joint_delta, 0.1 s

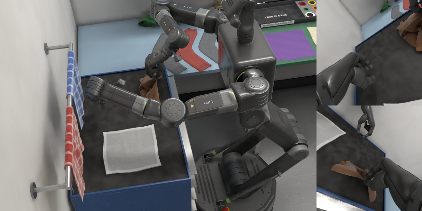R joints 97 35 -81 135 59 -102 96, 383 -83 1047, 8 0 -100, 100 -3 8, 0, tips 15 35 124, 24 45 124, 7 46 125, -10 43 56, -22 42 51. L joints 89 10 -62 41 96 -82 -51, 622 39 1042, 0 0 -100, -17 98 1, 25, tips 15 -27 124, 24 -66 126, 6 -67 125, -10 -41 66, -22 -39 60. Torso joints 295. Base. Camera 474 1300 2286, -5 -70 -72, -99 13 -6

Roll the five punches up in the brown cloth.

R498503508466523515469500t501517494i497493497m498493496r500500500l500500500 L500500500499500500500499t501500500i500500500m500500500r500500500l500500500 B500500500
